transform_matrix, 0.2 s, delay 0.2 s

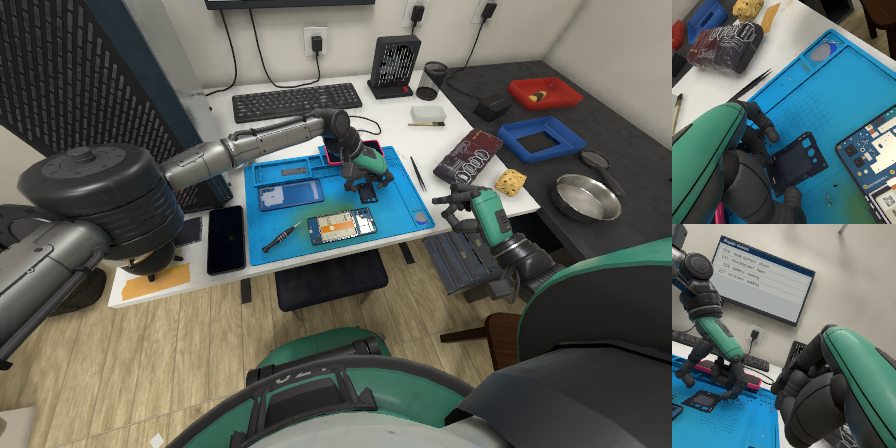R 364 -315 102, 75 33 -57, 63 -8 77, 0, tips 21 44 81, 18 47 124, 6 44 74, -10 40 66, -22 39 59. L 492 -211 13, 0 1 -100, 5 100 1, 33, tips 16 -14 109, 15 -80 110, 6 -43 74, -10 -40 66, -21 -39 60. Camera 146 -19 475, 49 -16 -86, -25 -97 4
right matrix: -0.212 0.630 0.747 0.364 0.939 -0.080 0.335 -0.315 0.271 0.773 -0.574 0.102; gripper: 0.000; thumb: 0.021 0.044 0.081; index: 0.018 0.047 0.124; middle: 0.006 0.044 0.074; ring: -0.010 0.040 0.066; little: -0.022 0.039 0.059
left matrix: -0.999 0.054 0.001 0.492 0.054 0.998 0.014 -0.211 -0.001 0.014 -1.000 0.013; gripper: 0.033; thumb: 0.016 -0.014 0.109; index: 0.015 -0.080 0.110; middle: 0.006 -0.043 0.074; ring: -0.010 -0.040 0.066; little: -0.021 -0.039 0.060

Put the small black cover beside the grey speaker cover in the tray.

right matrix: -0.213 0.630 0.747 0.364 0.939 -0.080 0.335 -0.315 0.271 0.773 -0.574 0.102; thumb: 0.022 0.045 0.081; little: -0.022 0.038 0.060
left matrix: -0.999 0.054 0.002 0.493 0.054 0.998 0.015 -0.211 -0.002 0.015 -1.000 -0.001; ring: -0.010 -0.041 0.065
